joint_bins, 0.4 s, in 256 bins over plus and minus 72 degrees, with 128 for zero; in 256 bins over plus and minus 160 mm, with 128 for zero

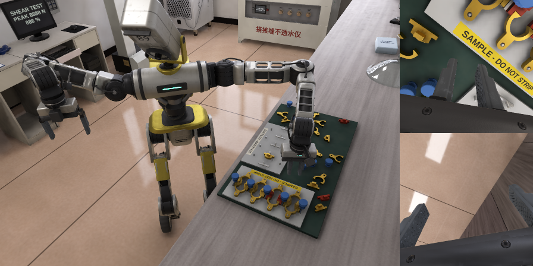R joints 12 115 14 117 -56 100 -149, 293 -362 297, 0 0 -100, 0 100 0, 110. L joints 100 74 -108 98 -88 82 11, 417 403 73, -1 0 -100, -23 -97 1, 26. Torso joints 360. Base. Camera 1114 31 881, -78 5 -63, 12 99 -8

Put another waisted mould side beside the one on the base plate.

128 128 128 128 128 128 128 255 120 97 131 69 139 128 131 60 129 128 128 128
